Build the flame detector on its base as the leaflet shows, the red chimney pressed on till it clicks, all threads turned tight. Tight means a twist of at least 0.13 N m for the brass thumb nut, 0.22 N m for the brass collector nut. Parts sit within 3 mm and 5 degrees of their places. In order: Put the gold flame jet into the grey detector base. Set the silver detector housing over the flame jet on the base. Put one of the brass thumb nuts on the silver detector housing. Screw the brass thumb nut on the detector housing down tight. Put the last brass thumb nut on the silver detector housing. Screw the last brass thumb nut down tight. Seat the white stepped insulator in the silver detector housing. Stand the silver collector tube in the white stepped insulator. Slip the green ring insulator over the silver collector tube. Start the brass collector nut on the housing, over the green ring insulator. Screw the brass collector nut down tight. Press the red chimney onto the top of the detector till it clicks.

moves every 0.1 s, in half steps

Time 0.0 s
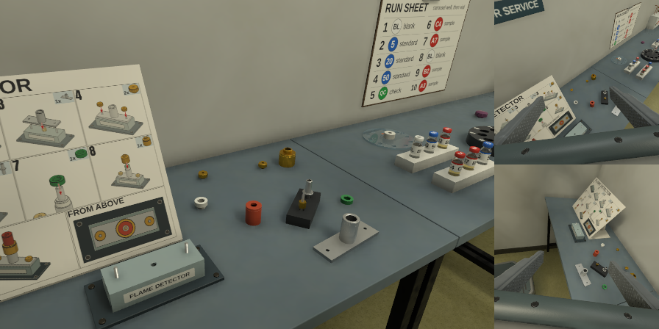C527 R586514354419559495485489598128e682544333 L477489332513555582599495488128e406498242

R499498497500500500460 L500498496
R493504501500502500460 L500490496
R481516506501506498460 L499476497
R459536517499512497460 L499450497
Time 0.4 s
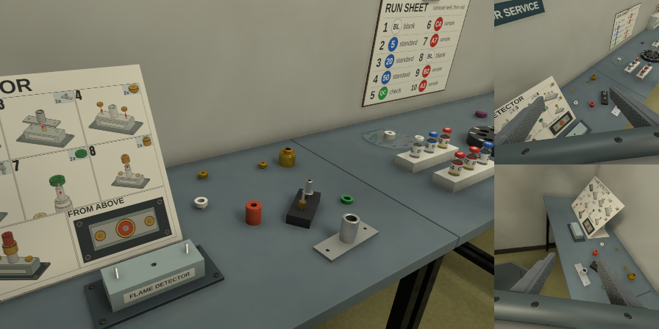C527 R584516355419559496487489598068e682544333 L477487332513555582599495488128e406497242

R434558531498520495460 L499424497
R417578542498528495484 L500402496
R406588550499534493500 L500392496
R410586548497538492500 L500396496
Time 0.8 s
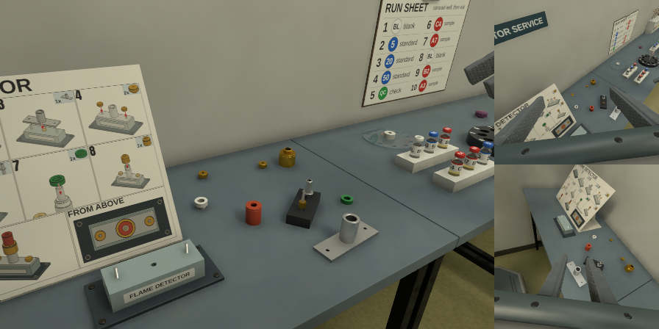C527 R570529363422562508502491600037e682543333 L477471332513555582599495488128e409487245

R419578543497540492500 L500406496
R426570538497540494500 L500418496
R441554530497534496500e511394526 L500438496
R459536522499526497500e511384522 L497460496
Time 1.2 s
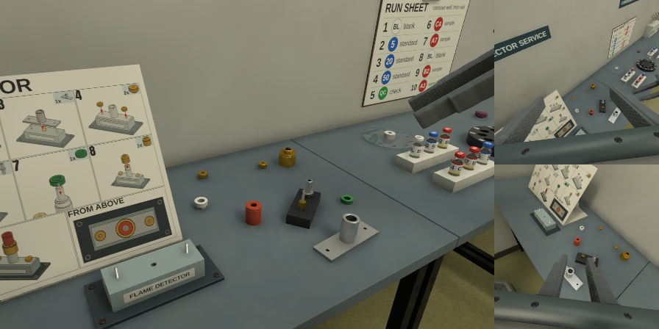C527 R558541370428566522523492597037e683529337 L477458332513556582599495488128e412477246

R476524515499520497500e504418518 L499480497
R485520512499516497500e483484523 L499488497
R483520511498516499500e465538529 L499490497
R479520509498514499500e456558533 L499490497
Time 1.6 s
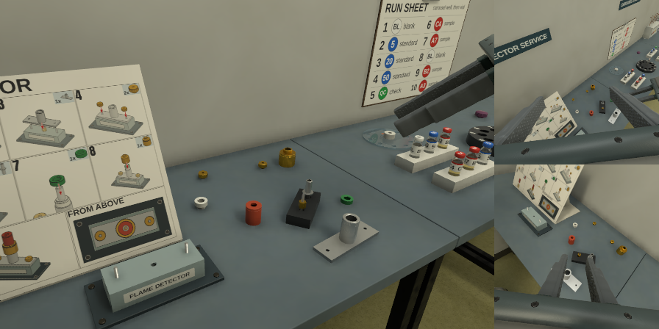C527 R555545372432567529533493594037e682522341 L477456332513555582599495488128e413476247

R477518509498514499500e451556533 L499488497
R479518509497516496500e450552535 L500488496
R479518509497516496500e444558534 L498488495
R468532517496530495500e407586548
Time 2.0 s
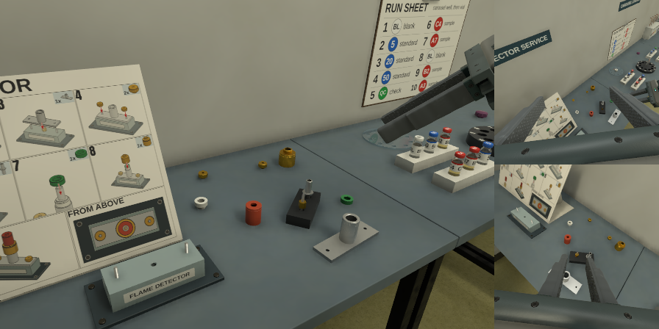C527 R551549374436569534542494591037e674531346 L477455332513555582599495488128e413474247

R453550530492546494500e363612564
R440564536489564492500 L499498497
R437566539487574491500
R439566536485580490500e306562564
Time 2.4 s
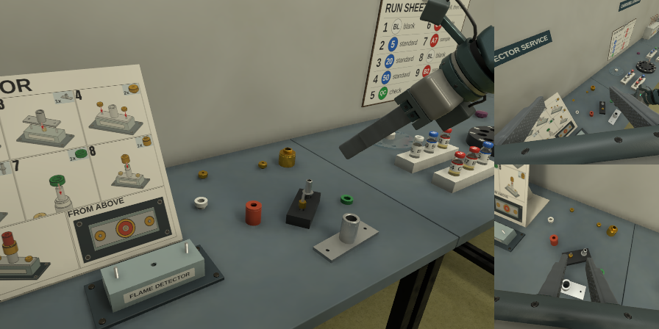C527 R541560381454574549571498570037e649550357 L476454332513555582599495488128e413474247

R442564533484582492500e325520558
R446562530485582494500e349486552
R449562528486578497500e365476542
R458560523488564498500e396472531
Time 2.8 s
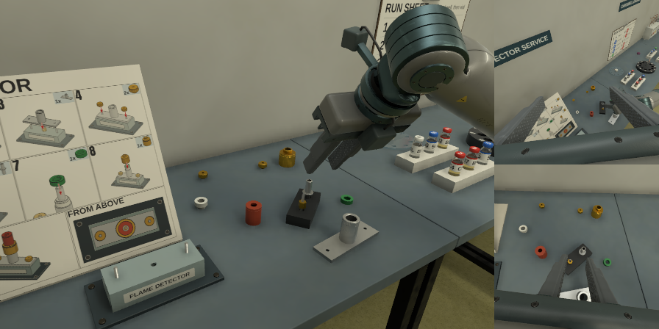C527 R532571387482581556595500530037e621551366 L476454332513555582599495488128e413474247

R472554515492542498500e440478520
R487540507496522500500e472482510
hold
hold
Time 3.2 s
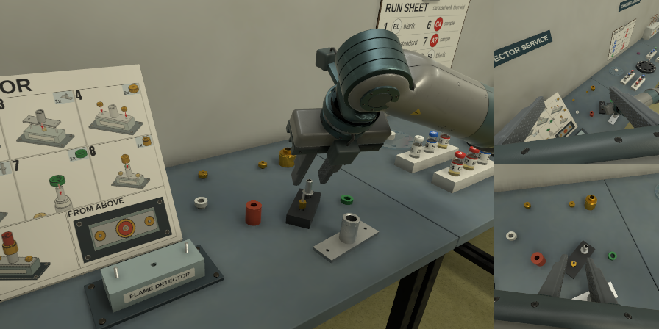C527 R529578388491582556599500516037e614548369 L476454332513555582599495488128e413474247

hold
hold
hold
hold
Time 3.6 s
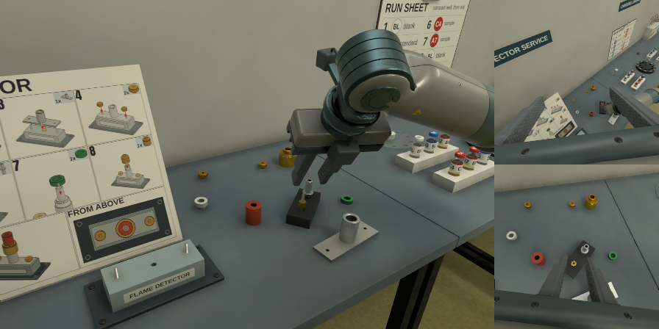C527 R529578388491582556599500516037e614548369 L476454332513555582599495488128e413474247

R502498496 L502498496
R503496495 L503496495
hold
hold
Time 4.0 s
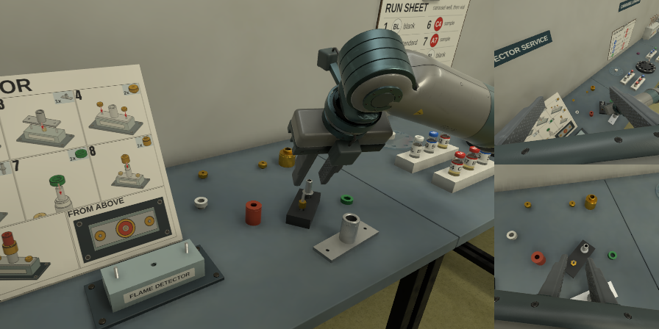C527 R529578388491582556599500517037e614548369 L476454332513555582599495488128e413474247

hold
R500500500
R494506511e500490504
R490518519e504478509
R490538519e508470511
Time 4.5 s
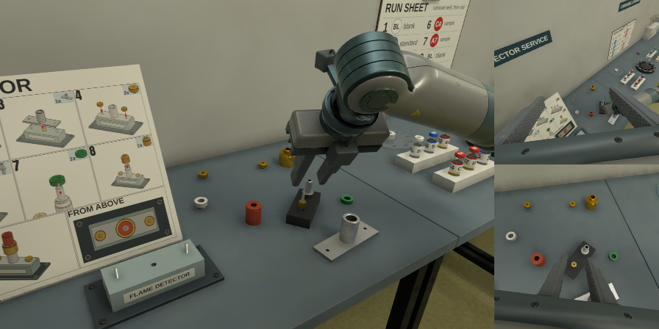C527 R528579390491582556599500517037e614546369 L476454332513555582599495488128e413474247

R494556512502500501500e509470509
R498562504e511478506
R501552498e508490502
R501530498
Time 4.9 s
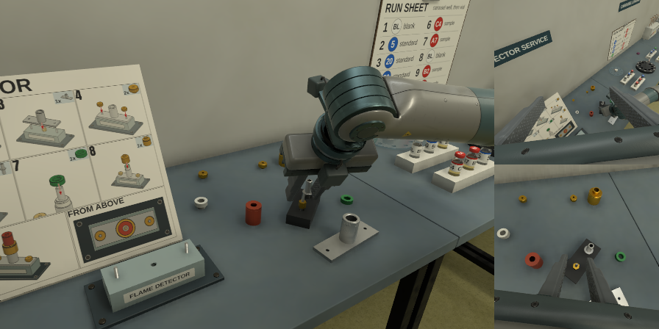C527 R528589391491582557599500516037e616542371 L476454332513555582599495488128e413474247

R501512498500500500464
hold
hold
hold
R502496496
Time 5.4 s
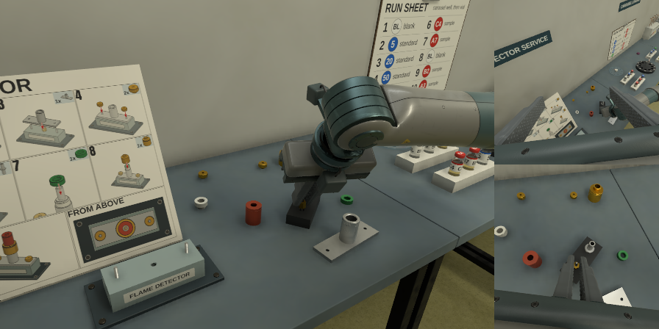C527 R528591391491582557599500516011e616543371 L476454332513555582599495488128e413474247

R502480496
R501458498
R496422495e486450518
R488396489500498500500e476410528
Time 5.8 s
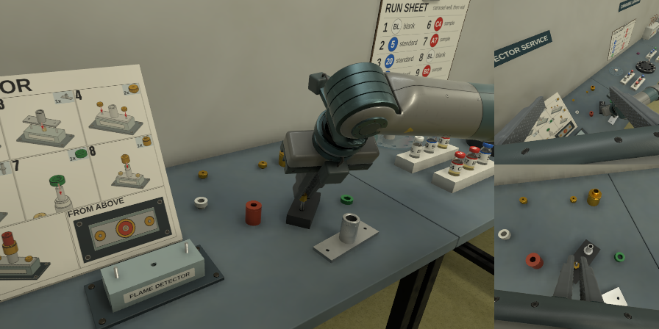C527 R527585391491582557599500516011e616540372 L477454332513555582599495488128e413474247

R459394470500492500500e452396531 L500498496
R429412447500486500500e423400527
R399448425498482499500e398426519
R385476413498478499500e383442509
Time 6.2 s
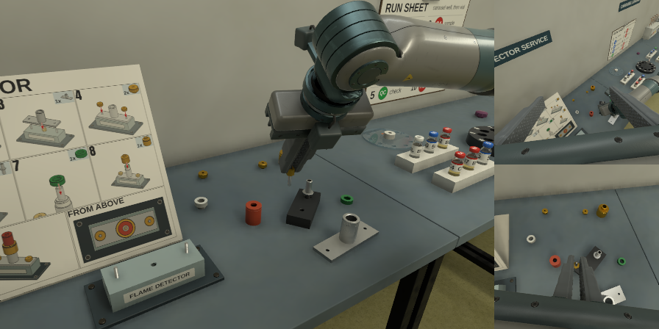C527 R517570384487582556597500523011e605523376 L477454332513555582599495488128e413474247

R379494407498476499500e375466498
R379500407500476500500e375488489
R379500407500476500500e375502480
R379500407499476502500e376502474
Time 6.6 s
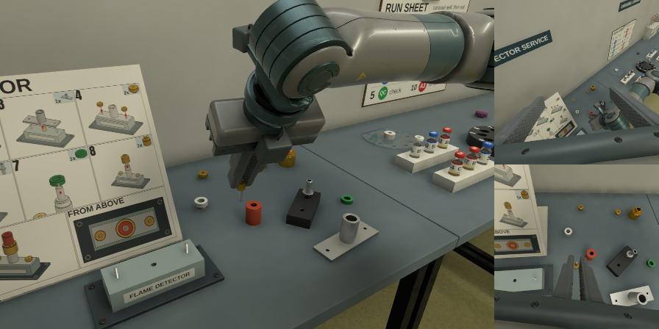C527 R497569369480582553593499536011e583519375 L476454332513555582599495488128e413474247

R377500407499476502500
R381506408501476503500
R395522420502480501500
R417544434500482500500
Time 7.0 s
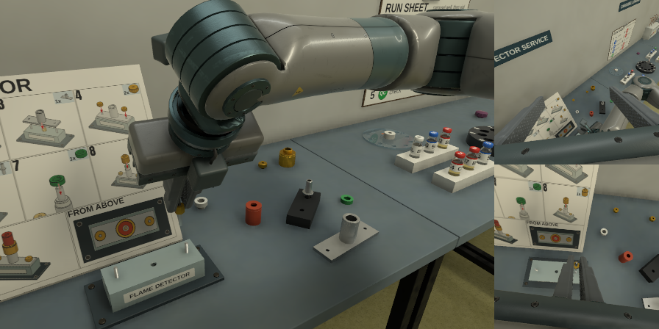C527 R476571354473582550588499548011e563520369 L476454332513555582599494488128e414474247

R448556457
R475552478499494502500
R493534492
hold
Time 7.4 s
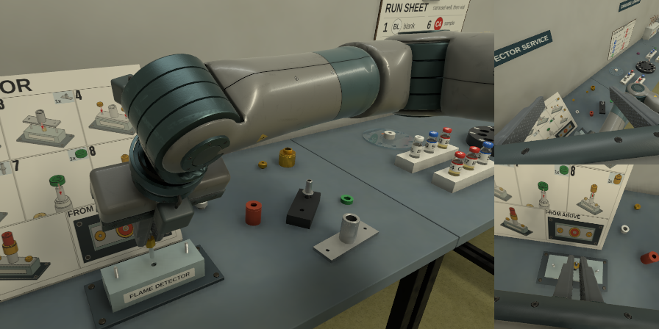C527 R469580348471582549585499552011e557526366 L476454332513555582599494488128e414474247

hold
hold
hold
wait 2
R504498502
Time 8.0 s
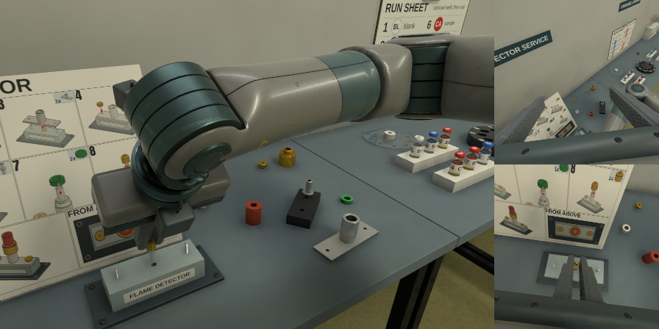C527 R469580348470582549585500552011e557526366 L476454332513555582599494488128e413474247

hold
hold
hold
R503500499
R503502499
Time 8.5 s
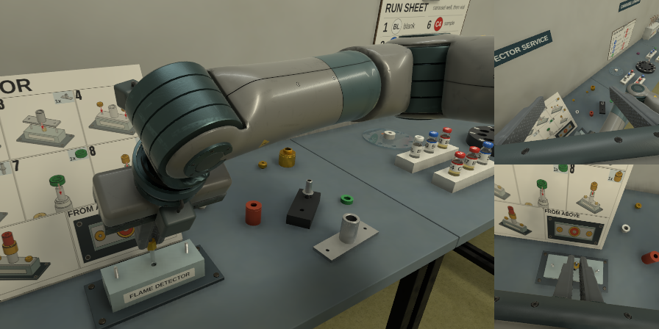C527 R469580348470582549585500552011e557526366 L476454332513555582599494488128e413474247

R503508499
R503514499
R503520499
R503522499
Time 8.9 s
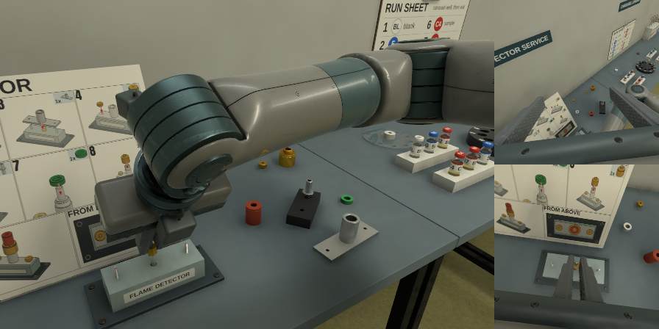C527 R469583348470582549585500552011e557528365 L476454332513555582599494488128e413474247

R503524499
R503522499
R503518499
R503514499
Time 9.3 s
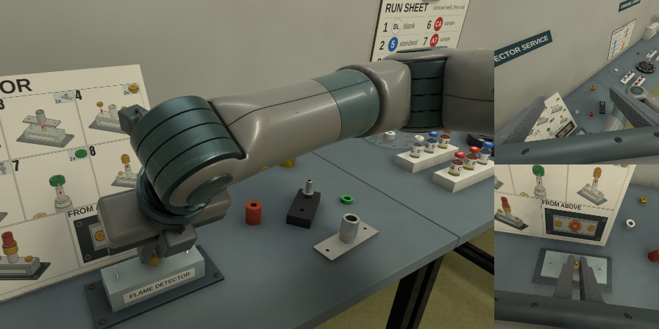C527 R469587349470582549585500552011e558530365 L476454332513555582599494488128e413474247

hold
hold
hold
hold
R503502499500500500512
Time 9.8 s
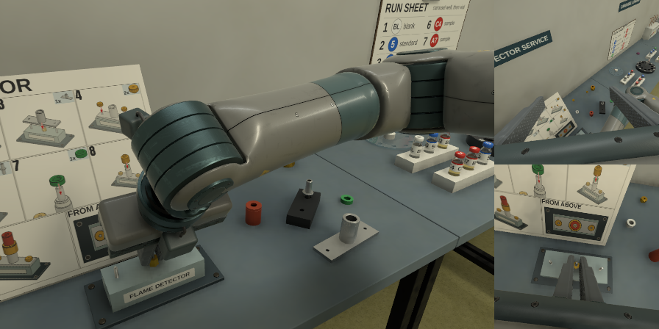C527 R469588349470582549585500552011e558531365 L476454331513555582599494488128e413474247

hold
hold
hold
R501486498
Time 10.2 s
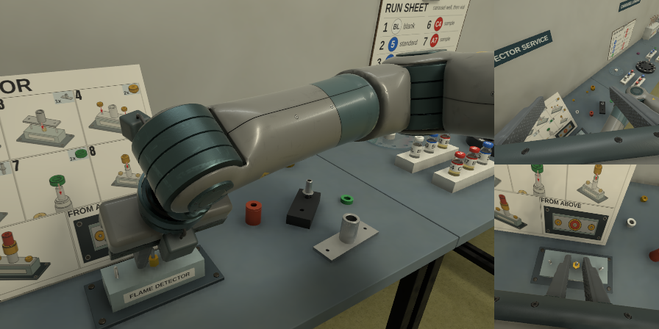C527 R469588349470582549585500552023e558531365 L476454332513555582599494488128e413474247

R501468498
R506436501500498500500e503456511
R516400504
R541388512500494500500
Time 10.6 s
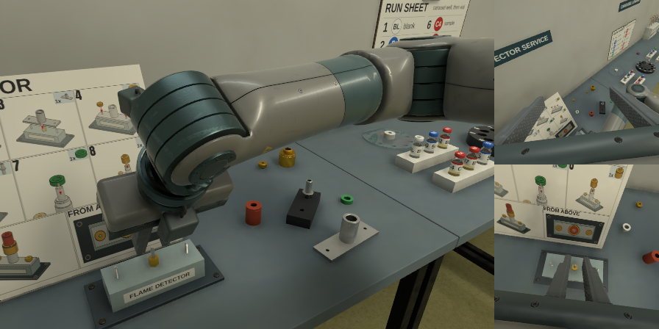C527 R470579349470582549585500553023e558525366 L476454332513555582599494488128e413474247

R576400524500490500500
R611438538498486499500
R633478547498482499500
R643508550498480499528e676498538
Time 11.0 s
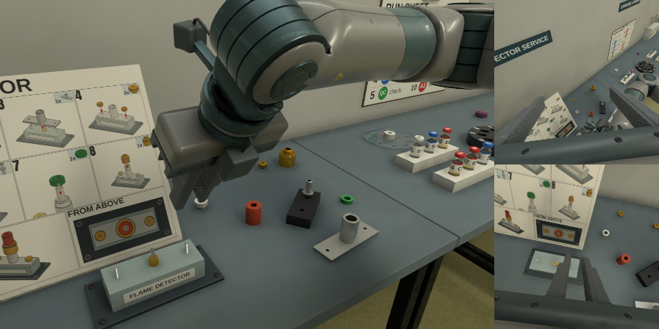C527 R485566354466582546581500559023e576518374 L476454331513555582599494488128e413474247

R645524551498480499500e692508526
R644528548498482499500e695504512
R645530546498482499500e701504495
R645528546499482497500
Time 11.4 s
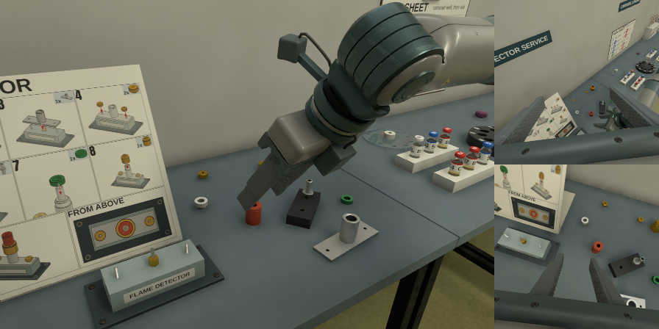C527 R510571363461583541573500568051e609518377 L476454332513555582599494488128e413474247

R644528548499480497500
R642528547499480497500
R640528546498480499500
R617530539498484499500
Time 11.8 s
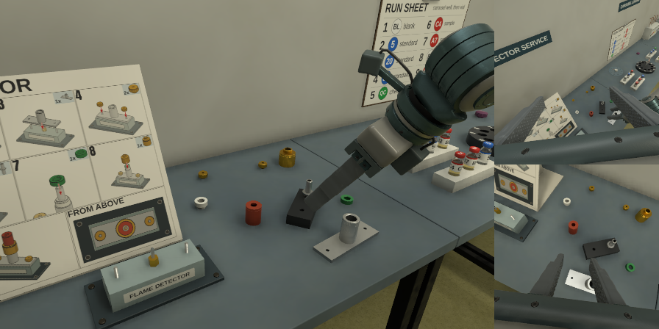C527 R534576371458583536565500576051e645518368 L477454332513555582599495488128e413474247

R581536527500490500500e601492449
R543534513
R516522504
hold
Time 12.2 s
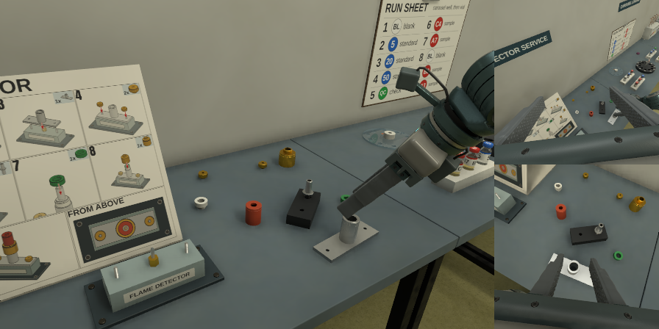C527 R545582375456583534561500579051e659517361 L477454332513555582599495488128e413474247

hold
hold
hold
hold
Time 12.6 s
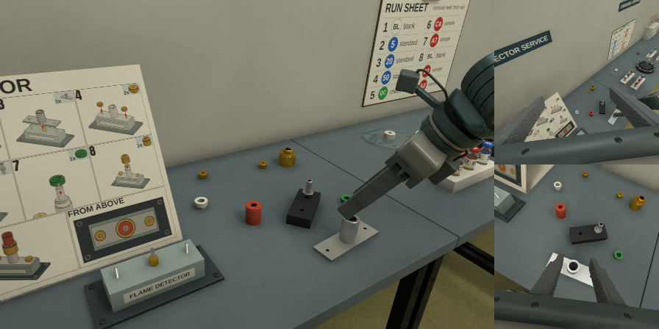C527 R545582375456583534561500579051e659517361 L477454332513555582599495488128e413474247

hold
R496498495
hold
hold
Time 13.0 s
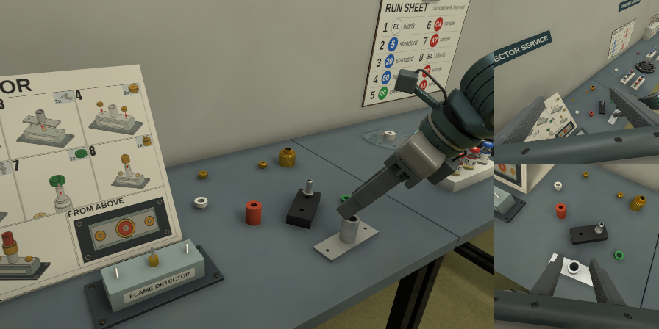C527 R545582375456583534561500579051e658517362 L477454332513555582599495488128e413474247

hold
hold
R498516495500498500500
R498534495
R499548493
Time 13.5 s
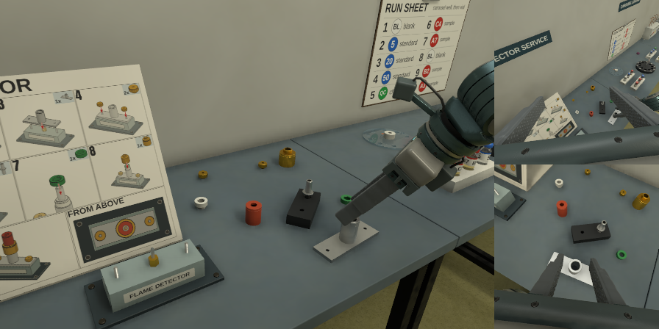C527 R544586375456583533560500580051e658518362 L477454332513555582599495488128e413474247

R498546495
R498530495
R499514497500500500460
R501502498500500500460
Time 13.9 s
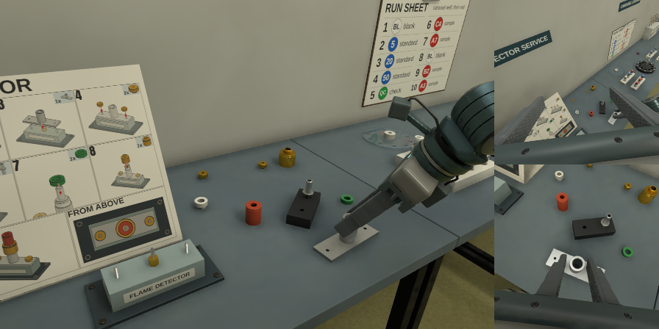C527 R544591374456583533560500580027e657521362 L477454332513555582599495488128e413474247

R501498498500500500460
hold
R499494497
R499480497
R491460495
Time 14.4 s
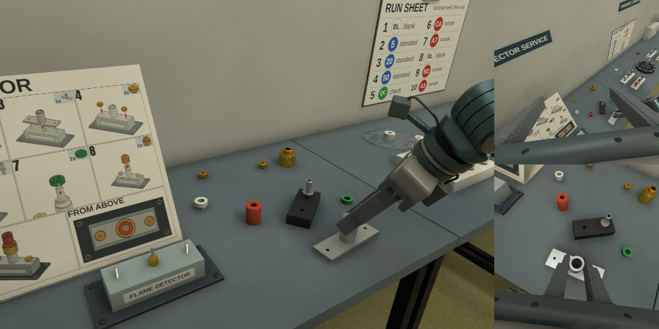C527 R544590374456584533560501580027e657521362 L477454332513555582599495488128e413474247

R463440485502502501500e457486525
R427430471502504501500e412486547
R392438460
R371448453500504500500
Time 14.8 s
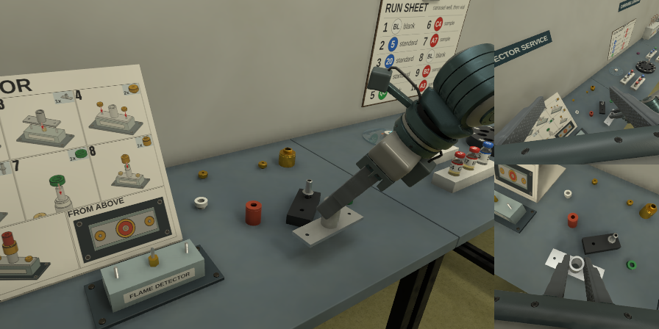C527 R532580370457583534562500579027e646519368 L477454332513555582599495488128e413474247

R364458449500504500500
R362460448500506500500e315500543
R362460448502506501500e317494531
R362460448502506501500e317488517
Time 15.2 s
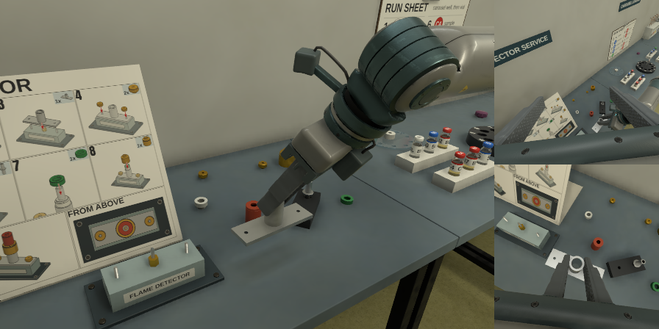C527 R508574362458584535565500576027e615520376 L476454332513555582599495488128e413474247

R363460447e325490503
R363460447501504503500e331488491
R362460448501504503500e337486480
R366466450501506503500e345482473
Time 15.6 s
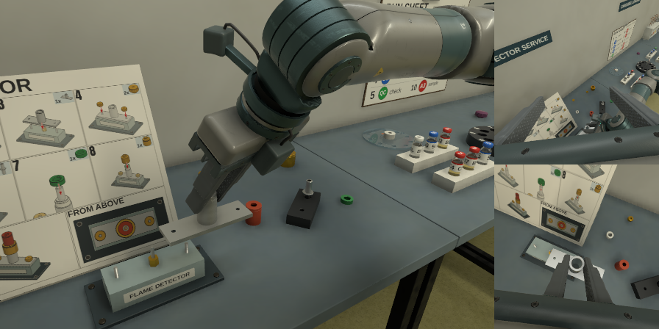C527 R484568354459584537567500574027e585517376 L476454332513555582599495488128e413474247

R385496456
R410526464500504500500
R446546478
R474548489
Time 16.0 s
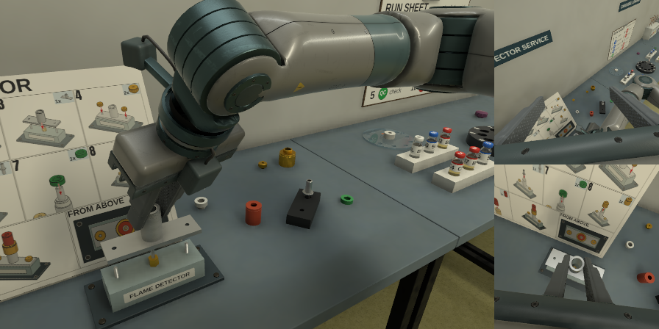C527 R469572348461584538569500573027e566518371 L476454331513555582599494488128e414474247

R496534495501500503500
hold
hold
hold
hold
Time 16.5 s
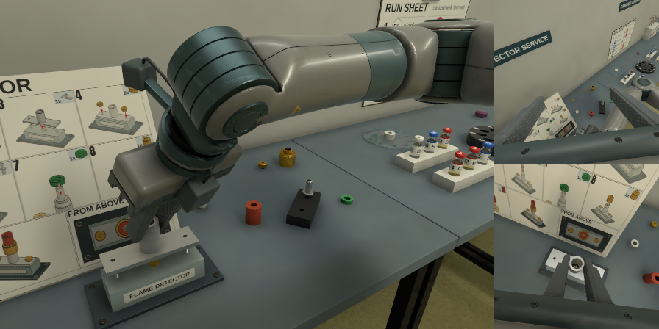C527 R469576348460583538569500573027e565522370 L476454332513555582599494488128e414474247

hold
R504498500500500500500
R506496501
hold
R504496500
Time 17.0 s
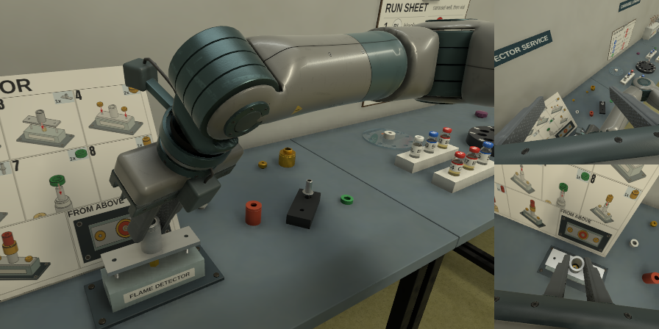C527 R469576348460583538569500573027e566522370 L476454332513555582599494488128e414474247

hold
hold
R501498498
R501500498
R501506498
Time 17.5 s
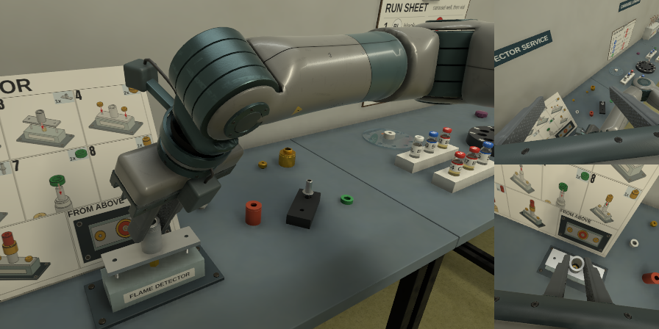C527 R469576348460583538569500573027e566522370 L476454332513555582599494488128e414474247

R501512498
R501522498
R503528499
R503524499
